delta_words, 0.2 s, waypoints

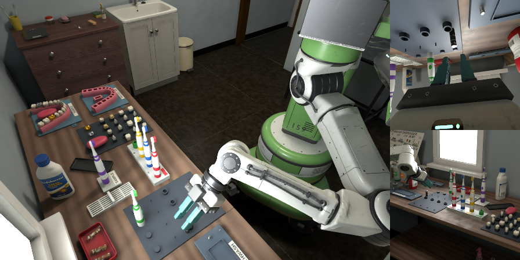R -24 630 317, -57 71 -40, 57 0 -82, 26. Camera 711, 1 68 73, 100 -1 0

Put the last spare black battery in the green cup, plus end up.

R right 8 down 1 away 2 tipaway 0
